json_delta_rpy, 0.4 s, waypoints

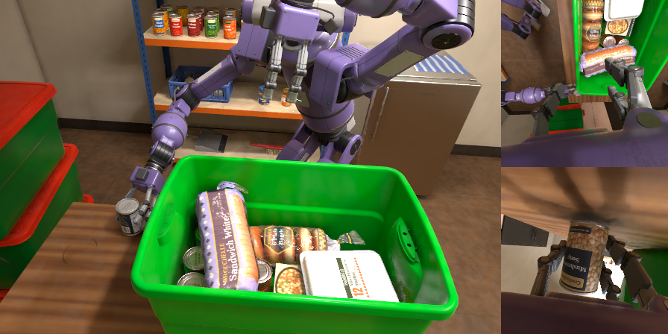R 758 -49 58, 77 49 -41, -53 85 0, 66. L 474 264 541, 17 -8 -98, 51 86 2, 84. Camera 980 761 849, -53 -59 -61, -76 65 3

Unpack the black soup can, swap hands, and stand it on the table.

{"right": {"position": {"x": 0.7, "y": 1.0, "z": -9.7}, "rotation": {"roll": 0.0, "pitch": -0.4, "yaw": 0.0}, "grip": 0.44}, "left": {"position": {"x": -0.4, "y": 0.0, "z": 0.0}}}
